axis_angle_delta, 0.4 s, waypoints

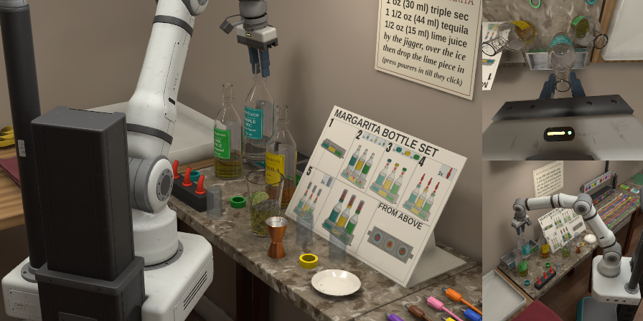R 666 -64 317, 13 -8 -99, 54 84 0, 28. Base. Camera -1195 -641 865, 88 30 -38, 32 -95 0

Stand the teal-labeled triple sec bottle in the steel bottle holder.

position: 11.5 0.6 0.2; rotation: -0.02 -0.24 -0.97 4.1; gripper: 0.0
base: 0.0 0.0 0.0
